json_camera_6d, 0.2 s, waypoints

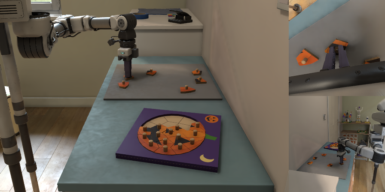R -71 -99 1331, 1 92 38, 30 -37 88, 10. Base. Camera 1229, -1 -92 -38
{"arm": {"position": [-0.071, -0.099, 1.331], "rotation": [-0.955, -0.108, 0.276, 0.296, -0.366, 0.883], "gripper": 0.010}, "base": [0.000, 0.000, 0.000]}

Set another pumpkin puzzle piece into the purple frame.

{"arm": {"position": [-0.068, -0.116, 1.314], "rotation": [-0.958, -0.103, 0.268, 0.287, -0.367, 0.885], "gripper": 0.000}, "base": [0.000, 0.000, 0.000]}
